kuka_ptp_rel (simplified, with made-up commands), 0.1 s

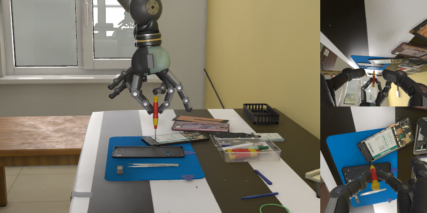R joints 100 -8 -126 111 -56 -7 -152, 359 35 799, 9 -4 -99, 99 -5 10, 5, tips 0 -12 144, 23 78 145, 0 11 146, -23 78 145. L joints 75 80 -119 111 -29 24 -63, 347 263 786, 0 -71 -70, 100 0 0, 29, tips 0 25 129, 23 -102 129, 0 -22 131, -23 -103 129. Torso joints 730. Base. Camera 307 -1061 1051, 6 97 -22, 100 -6 0

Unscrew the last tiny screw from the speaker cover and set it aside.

R: PTP_REL {A1 0.10, A2 0.44, A3 0.53, A4 0.27, A5 -0.30, A6 0.12, A7 1.41}
R: GRIP(0.0)
L: GRIP(29.2)
